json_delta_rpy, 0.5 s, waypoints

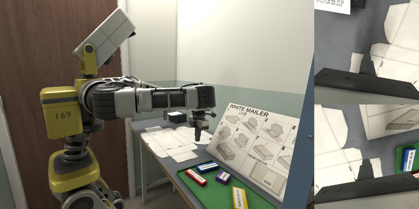R 532 -154 78, 0 0 -100, -17 -98 0, 0. L 600 231 79, 0 0 -100, -17 -99 0, 0. Base. Camera -81 -677 455, 54 81 -23, 83 -56 -1

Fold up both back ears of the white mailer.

{"right": {"position": {"x": 1.4, "y": 1.2, "z": -27.6}, "rotation": {"roll": -0.2, "pitch": -0.3, "yaw": 2.1}}, "left": {"position": {"x": 1.4, "y": -0.7, "z": -27.9}, "rotation": {"roll": 0.1, "pitch": -0.1, "yaw": 0.3}}}
